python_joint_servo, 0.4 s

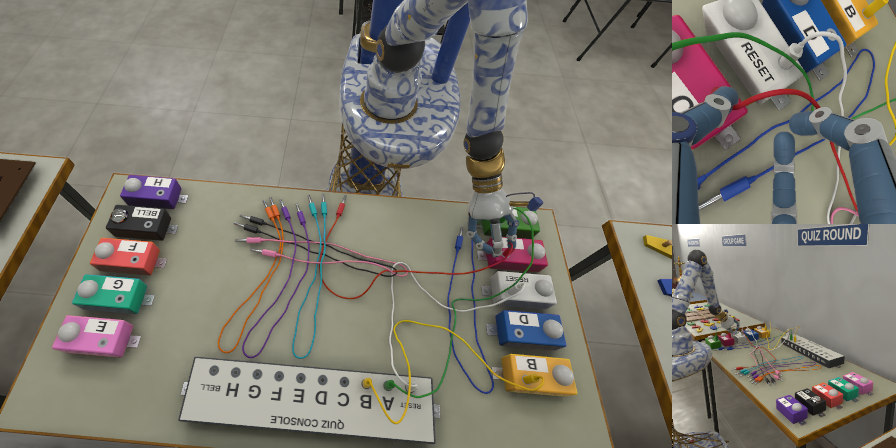R joints -22 27 11 136 15 -26 74, 477 249 109, 59 31 -74, 49 -87 3, 34, tips 0 -51 151, 12 7 142, -8 5 141. Torso joints 530. Base. Camera 857 -109 844, -49 -1 -87, -7 100 3
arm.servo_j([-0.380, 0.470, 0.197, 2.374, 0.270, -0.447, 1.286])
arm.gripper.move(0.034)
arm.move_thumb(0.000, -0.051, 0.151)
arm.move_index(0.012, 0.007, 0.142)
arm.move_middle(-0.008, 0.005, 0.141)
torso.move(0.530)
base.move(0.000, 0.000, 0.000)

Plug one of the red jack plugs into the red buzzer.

arm.servo_j([-0.292, 0.451, 0.242, 2.396, 0.163, -0.427, 1.329])
arm.gripper.move(0.012)
arm.move_thumb(0.000, -0.007, 0.140)
arm.move_index(0.007, 0.004, 0.139)
arm.move_middle(-0.004, 0.002, 0.138)
